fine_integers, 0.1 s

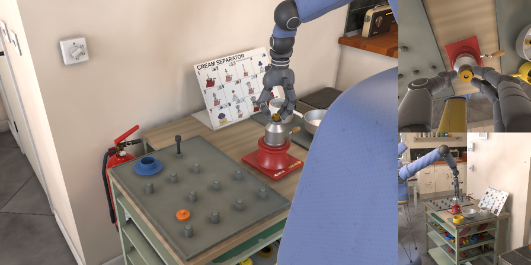R 705 -181 219, 1 0 -100, -11 -99 0, 30, tips 0 -27 176, 15 26 178, -15 25 178. Base. Camera -289 521 849, 80 -33 -51, -39 -92 -3
70524,-18086,21899,-31337,1731,-88,2986,0,-2693,17642,1517,2577,17790,-1517,2510,17781,0,0,0

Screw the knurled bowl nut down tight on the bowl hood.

70387,-18099,21907,-30970,-4914,-48,3035,0,-2673,17644,1517,2554,17788,-1517,2561,17774,0,-1,1
